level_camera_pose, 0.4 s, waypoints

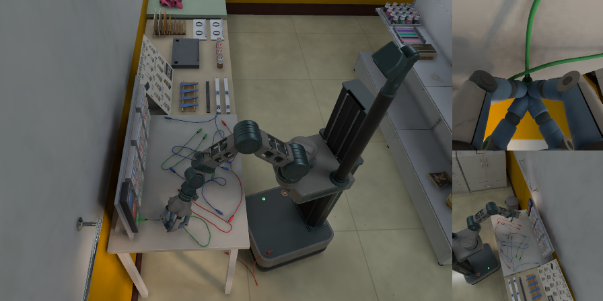R -179 1343 615, -39 80 -46, 17 -42 -89, 4, tips 0 -15 154, 14 0 154, 0 9 152, -9 0 152. Base. Camera 2189, 3 79 61, 100 -4 0
R455836404461580454517458411004t500500500i500500500m500500500r500500500 B500500500

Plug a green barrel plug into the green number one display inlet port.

R447830417448581471483458411000t500509496i484500491m500488493r511500494
